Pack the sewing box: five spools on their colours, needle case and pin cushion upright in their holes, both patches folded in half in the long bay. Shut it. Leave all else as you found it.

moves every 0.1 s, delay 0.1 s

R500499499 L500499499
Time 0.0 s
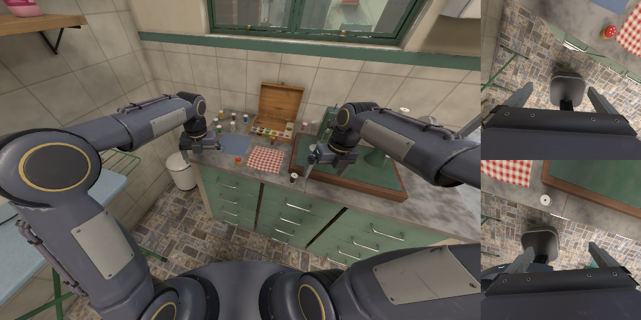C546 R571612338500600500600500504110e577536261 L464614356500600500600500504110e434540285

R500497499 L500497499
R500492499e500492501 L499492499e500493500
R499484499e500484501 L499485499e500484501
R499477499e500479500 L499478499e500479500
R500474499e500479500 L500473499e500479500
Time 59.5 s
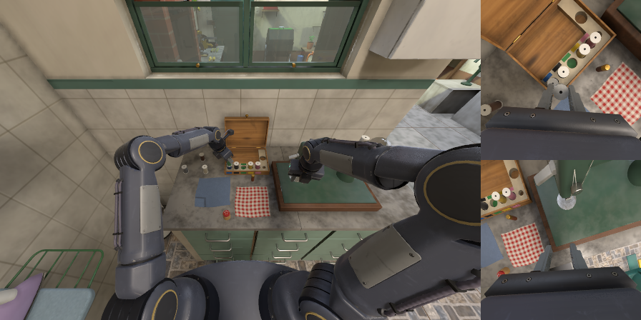C546 R559635349506597525597500477035e563534270 L487659401530593522561500420028e435574322

L541498510501508499500
L532501508500506499500
L520507505500504500500
L508511502501502500500
L502508499
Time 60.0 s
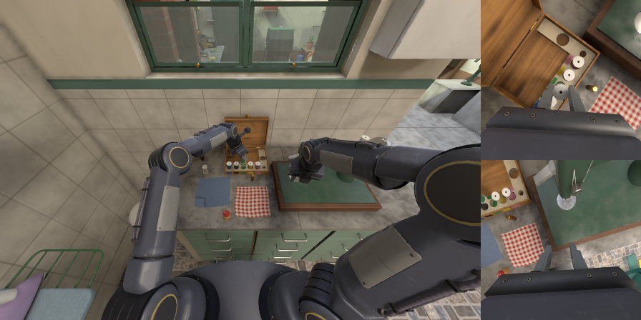C546 R559635349506597525597500477035e562534270 L504661406532593519550500414028e449584328

hold
hold
L499499499
hold
hold
hold
hold
L499499499
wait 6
L499506499499500500500
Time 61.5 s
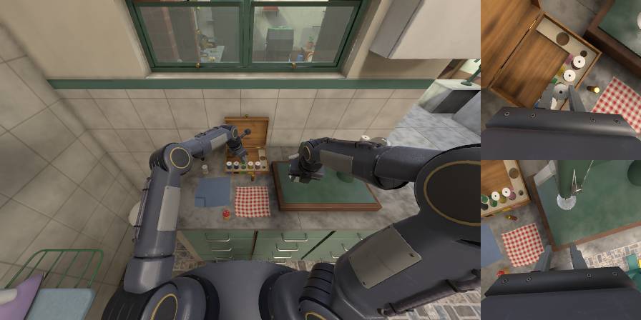C546 R559635349506597525597500477035e562534270 L505662406533592520550500414028e449585329

L499513498
L499516498
L499513499
L500512499
L500512499
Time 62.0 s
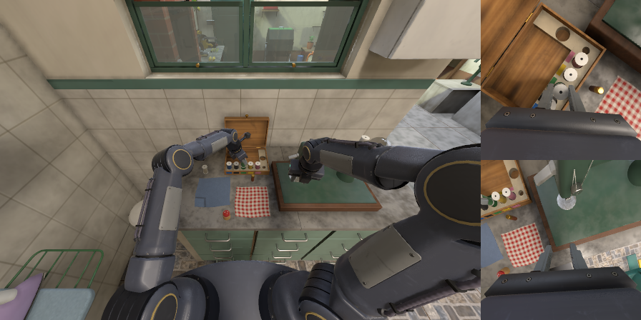C546 R559635349506597525597500477035e562534270 L504669406533593519550500414028e450588330

L499512499
L499511499
L499507499
hold
hold
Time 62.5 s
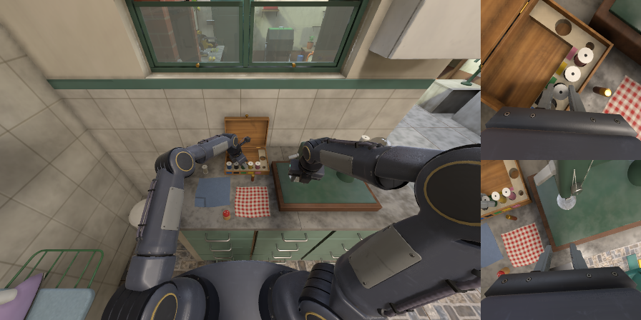C546 R559635349506597525597500477035e562534270 L505675406533593519550500414028e450591331

hold
L500499498500501500510
L500499498500501500507
hold
hold
hold
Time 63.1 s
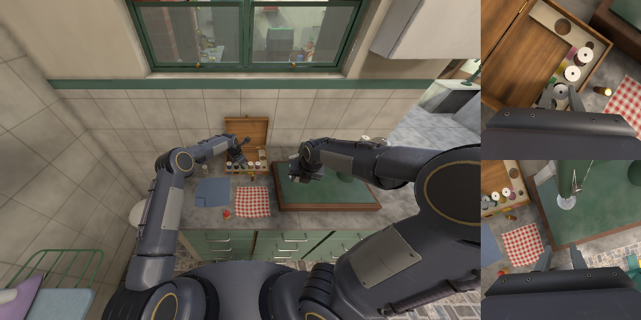C546 R559635349506597525597500477035e562534270 L505675406533593518550500413031e450591331

hold
R497501501500501500500 L499494499
R492505506500503500500 L499486499
R484510512499506500500 L495478497500499501500
R477515518498508501500 L488472492499498502500
